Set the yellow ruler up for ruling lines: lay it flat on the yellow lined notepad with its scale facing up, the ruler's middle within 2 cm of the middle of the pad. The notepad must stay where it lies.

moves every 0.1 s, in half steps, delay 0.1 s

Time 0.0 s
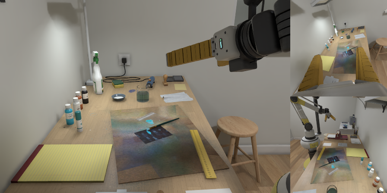C522 R526530382462539584592509537111e643469375

hold
R500506500
R500520500e500518500
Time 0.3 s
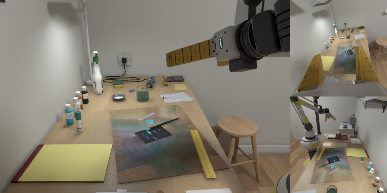C522 R526530382462539584592509537111e643469375

R500536500e500536500
R500542500e501546502
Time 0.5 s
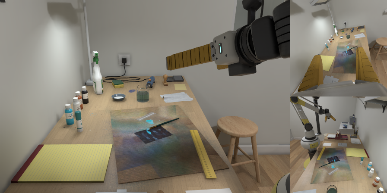C522 R526533382462539584592509537111e642470375

R500536500e504544502
R500526500e504532502
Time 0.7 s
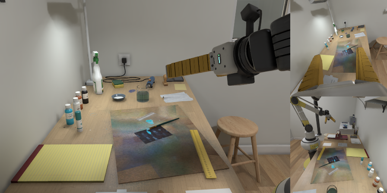C522 R526537382462539584592509537111e642475375

hold
hold
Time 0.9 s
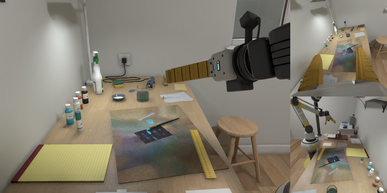C522 R526539382462539584592509537111e643479375

hold
hold
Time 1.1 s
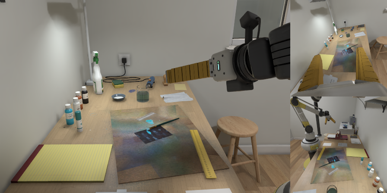C522 R526539382462539584592509537111e643479375

hold
R507510515
R515520534497500500500
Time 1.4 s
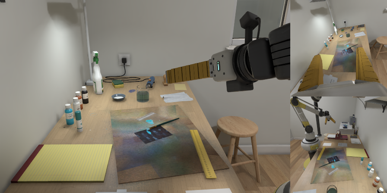C522 R526539382462539584592509537111e643479375

R523530551490500500500
R526540561483502501500
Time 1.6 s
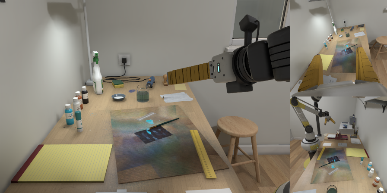C522 R527541386463540584592509537111e645479376

R528546567476502499500
R530550569469502499500
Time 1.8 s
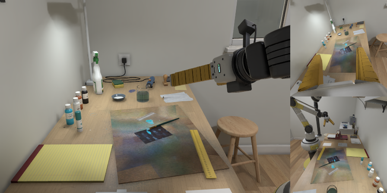C522 R530546392463545582593512536111e652481375

R532552569466504499500
R531554567466504499500
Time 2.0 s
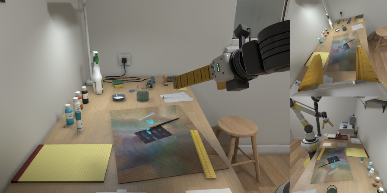C522 R533551400464554576593515533111e660485372

R528556567466502499500
R527558566464502500460
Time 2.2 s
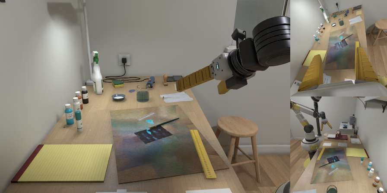C522 R536557407466563570594518530111e665487364

R526562564464504500460
R523566564466504499460
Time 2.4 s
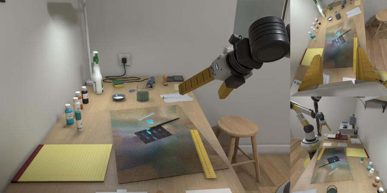C522 R540563414466571561594522526111e666488354

R522568559466504499500
R519570556466504499460
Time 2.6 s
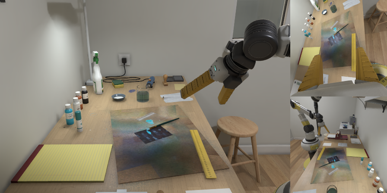C522 R542570421467579552594525522103e660486346

R517574553465504498460
R514576550465504498460
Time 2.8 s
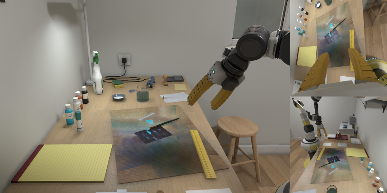C522 R544578427467585542594528518064e650482343

R512580544465504498460
R509582537466504496475
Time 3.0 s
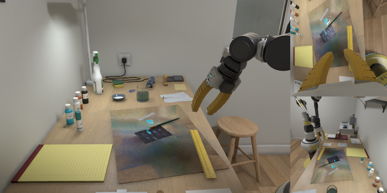C522 R546586432468589531595530513025e637478347

R505586532466504496500
R501588527466504496500
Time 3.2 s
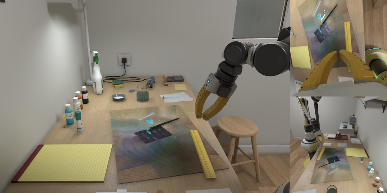C522 R547595436468593520595531508000e625475357

R499584518473502498500
R497576512480502498500
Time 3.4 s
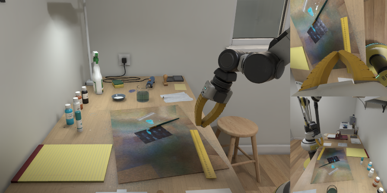C522 R547604439469595509595531503000e614475370

R496564508
R494550505496500498500
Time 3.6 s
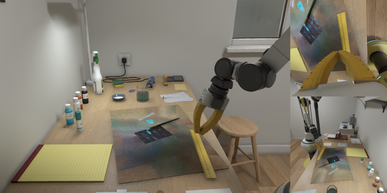C522 R547613440469595502595531500000e606477381

R496534501
R497524500
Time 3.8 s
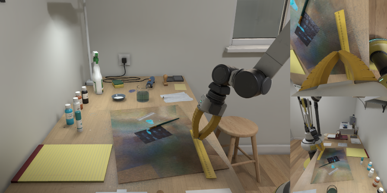C522 R546619441469595501595531499000e602480388

R500512500
hold
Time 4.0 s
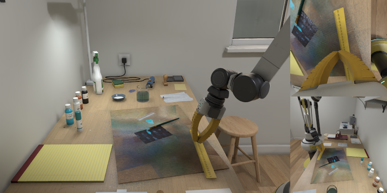C522 R546621441469595500595531499000e600481391

hold
hold
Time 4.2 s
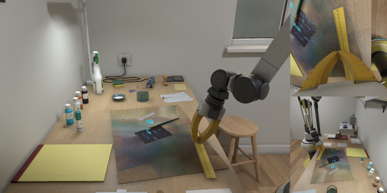C522 R546622441469595500595531499000e600481391

R497502500
R497506500
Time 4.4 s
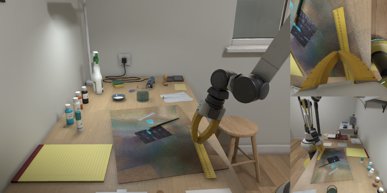C522 R546622441470595500595530499000e600481391

R497510500499500498500
R497510500
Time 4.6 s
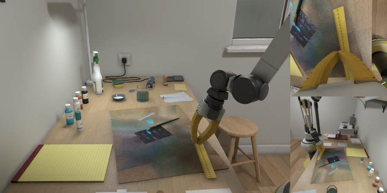C522 R545623441470595500595530499000e599481392

R496512498
R496512498
